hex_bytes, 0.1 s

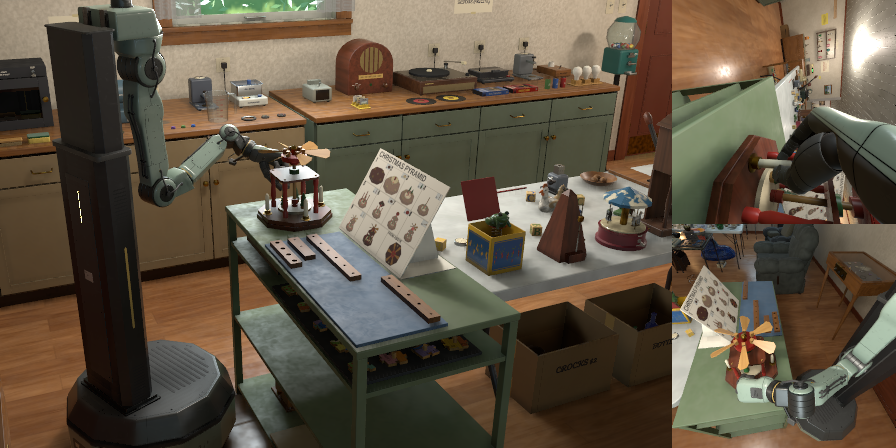R -177 886 2513, 43 70 -57, 86 -11 50, 0, tips 20 42 148, 22 68 150, 8 54 76, -14 52 67. Base. Camera 1772, 0 38 92, 100 -1 0

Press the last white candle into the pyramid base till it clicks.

800800800800800800FFF8008337E680D7CD7DA800800800800800800800800800
